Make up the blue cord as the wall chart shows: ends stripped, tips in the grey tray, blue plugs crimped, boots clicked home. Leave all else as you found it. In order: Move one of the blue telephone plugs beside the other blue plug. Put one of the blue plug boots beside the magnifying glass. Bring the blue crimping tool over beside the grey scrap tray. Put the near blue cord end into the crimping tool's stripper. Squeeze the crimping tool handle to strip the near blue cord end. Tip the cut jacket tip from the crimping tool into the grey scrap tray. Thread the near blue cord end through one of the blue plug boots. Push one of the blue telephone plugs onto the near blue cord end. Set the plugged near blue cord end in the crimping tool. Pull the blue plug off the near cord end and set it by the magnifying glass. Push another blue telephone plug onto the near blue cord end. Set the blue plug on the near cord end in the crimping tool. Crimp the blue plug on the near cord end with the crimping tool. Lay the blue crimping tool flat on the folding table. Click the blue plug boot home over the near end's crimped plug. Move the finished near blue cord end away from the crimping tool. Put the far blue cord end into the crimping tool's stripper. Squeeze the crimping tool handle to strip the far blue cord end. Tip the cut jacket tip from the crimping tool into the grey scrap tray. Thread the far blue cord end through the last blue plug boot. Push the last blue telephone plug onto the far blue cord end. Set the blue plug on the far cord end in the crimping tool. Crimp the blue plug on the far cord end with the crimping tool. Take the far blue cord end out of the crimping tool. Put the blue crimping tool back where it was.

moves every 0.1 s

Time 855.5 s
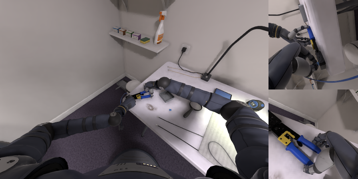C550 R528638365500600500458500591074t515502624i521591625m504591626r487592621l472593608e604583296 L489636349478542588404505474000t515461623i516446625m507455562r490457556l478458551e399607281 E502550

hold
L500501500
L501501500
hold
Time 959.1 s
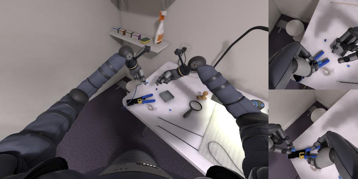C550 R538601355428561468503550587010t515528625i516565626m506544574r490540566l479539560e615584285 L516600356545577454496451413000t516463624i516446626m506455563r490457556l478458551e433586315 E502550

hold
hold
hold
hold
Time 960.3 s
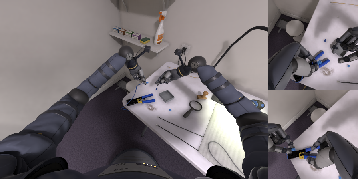C550 R538601355428561468503550587010t515528625i516565626m506544574r490540566l479539560e615584285 L516600356545577454496451413000t516462624i517446626m506455563r490457556l478458551e433586315 E502550

hold
hold
hold
hold
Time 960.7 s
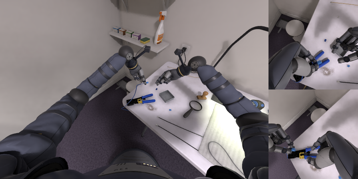C550 R538601355428561468503550587010t515528625i516565626m506544574r490540566l479539560e615584285 L516600356545577454496451413000t516462624i517446626m506455563r490457556l478458551e433586315 E502550

hold
hold
Lt500489496i502512496
hold
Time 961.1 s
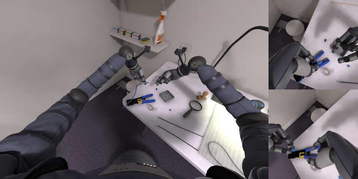C550 R538601355428561468503550587010t515528625i516565626m506544574r490540566l479539560e615584285 L516600356545577454496451413000t516462624i517446626m506455563r490457556l478458551e433586315 E502550

hold
hold
hold
hold
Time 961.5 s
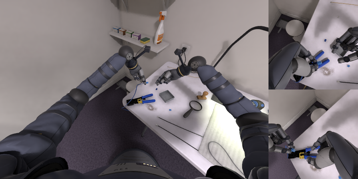C550 R538601355428561468503550587010t515528625i516565626m506544574r490540566l479539560e615584285 L516600356545577454496451413000t515462624i517446626m506455563r490457556l478458551e433586315 E502550

hold
hold
hold
Lt503490497
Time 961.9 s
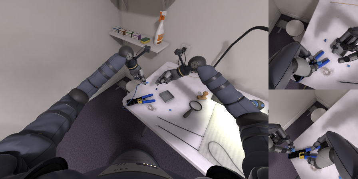C550 R538601355428561468503550587010t515528625i516565626m506544574r490540566l479539560e615584285 L516600356545577454496451413000t515462624i517446626m506455563r490457556l478458551e433586315 E502550

hold
hold
hold
R487498500500502499500
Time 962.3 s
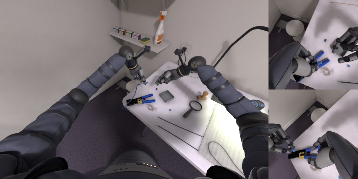C550 R538601355428561468503550587010t515528625i516565626m506544574r490540566l479539560e615584285 L516600356545577454496451413000t516462624i517446626m506455563r490457556l478458551e433586315 E502550

R474497499500503498500
R471497499
R477499501500501499500
R482500501
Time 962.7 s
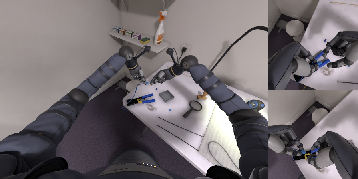C550 R527600355428563470507550586010t515528625i516565626m506544574r490540566l479539560e610585290 L517600356545577454496451413000t516462624i517446626m506455563r490457556l478458551e433586315 E502550

R487500501
R491500501
R493500500
hold
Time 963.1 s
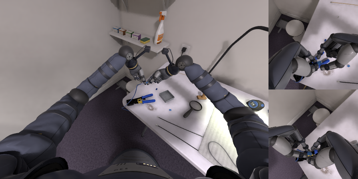C550 R523600356428563470507550586010t515528625i516565626m506544574r490540566l479539560e607586292 L516600356545577454496451413000t516462624i517446626m506455563r490457556l478458551e433586315 E502550

R499499500
hold
hold
Rt500506500i500496500
Rt500507500i500495500
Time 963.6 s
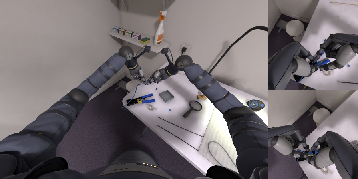C550 R522600356428563470507550586009t515530625i516564626m506544574r490540566l479539560e607586292 L516600356545577454496451413000t516462624i517446626m506455563r490457556l478458551e433586315 E502550

Rt499507500i500494500
Rt500502500i501494500
Rt500500499i501494500
Ri501493499
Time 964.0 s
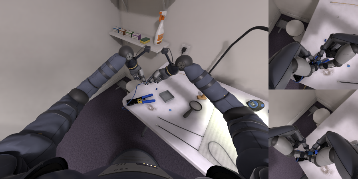C550 R522600356428563470507550586002t515534625i516558626m506544574r490540566l479539560e607586292 L516600356545577454496451413000t516462624i517446626m506455563r490457556l478458551e433586315 E502550

Ri501492499
Rt500506499i500494498
Rt501511497i502491496m500500497r500500498l500500498
Rt501513496i502489495r500500497l501500497
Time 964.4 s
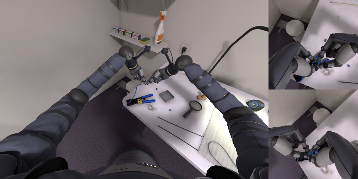C550 R522600356428563470507550586000t515535624i516555626m506544573r490540566l478539559e607586292 L516600356545577454496451413000t517463624i517447626m506455563r490457556l478458551e433586315 E502550

Rt501511497i502488495m500500497r500500497
Rm500500497r500500497l501501497
Ri502489496m500500497r500500497 Lt500492497i500508497
Rt501509497m500500497r500500497l500500498 Lt500491497i500510497l500500501
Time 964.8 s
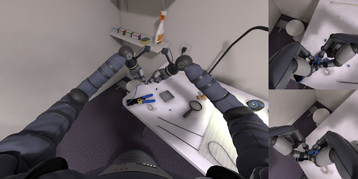C550 R522600356428563470507550586000t515537624i516554625m507544569r490540561l479540555e607586292 L516600356545577454496451413000t517463624i517446626m506455563r490457556l478458551e433586315 E502550

Rt500506498i501492497m500500497r500500497l500500498 Li501510497
Rt501503499i501495498m500500497l500500498 Lt501490497
Rm500501498r500501499l500501499 Ll501500500
Rr500502500
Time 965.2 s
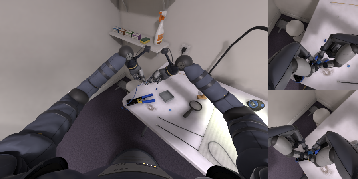C550 R522600356428563470507550586000t515536624i516554625m507544566r490540559l479540553e607586292 L516600356545577454496451413000t516464624i516447626m506455563r490457556l478458551e433586315 E502550

Rm500500501
Rt501506498i501494498 Lt501488496i502511496
Rt501507498i501493498m500499500r500500499 Lt501484494i503515494
Rm500500499l500500499
